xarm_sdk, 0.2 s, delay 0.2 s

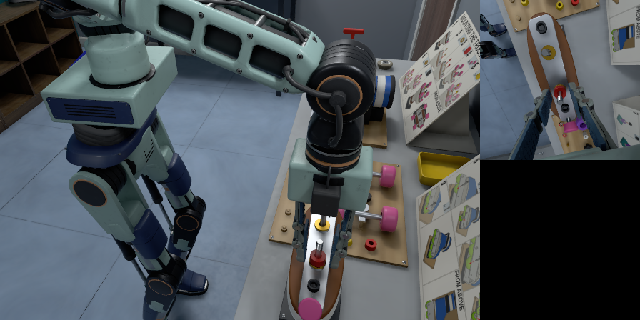R 495 -375 218, 0 0 -100, 100 -9 0, 36. Base. Camera 462 -741 684, -17 76 -63, 98 18 -4
arm.set_servo_cartesian([494.6, -374.6, 218.4, 179.8, 0.0, 84.7])
arm.set_gripper_position(221)
base.move(0.0, 0.0, 0.0)

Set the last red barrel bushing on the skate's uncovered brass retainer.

arm.set_servo_cartesian([496.2, -372.3, 267.3, 179.7, -0.1, 84.8])
arm.set_gripper_position(246)
base.move(0.0, 0.1, 0.0)
